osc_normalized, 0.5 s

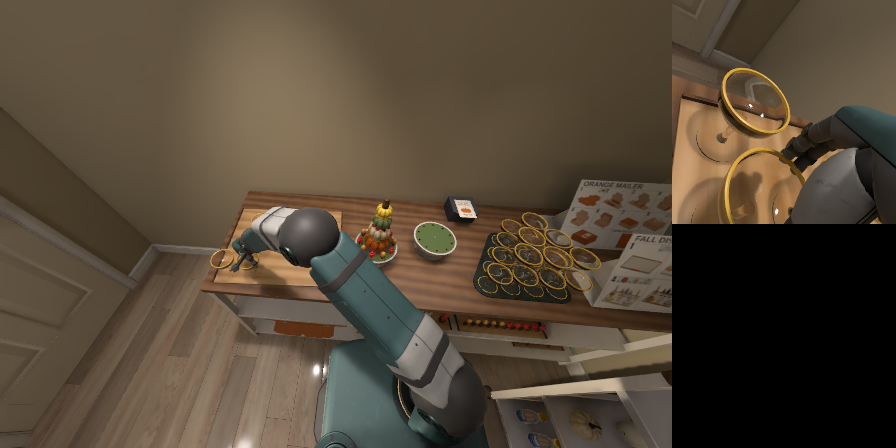R 427 562 111, 0 0 -100, 57 82 0, 75, tips 15 1 125, 21 92 126, 4 91 125. Base. Camera 16 181 858, 63 6 -77, 10 -100 0

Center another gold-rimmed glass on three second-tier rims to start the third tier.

[0.002, -0.016, 0.404, 0.000, 0.000, 0.000, -0.27, 0.000, 0.000, 0.000, 0.003, -0.007, -0.004, 0.000, 0.000, 0.000, 0.000, 0.000, 0.000]
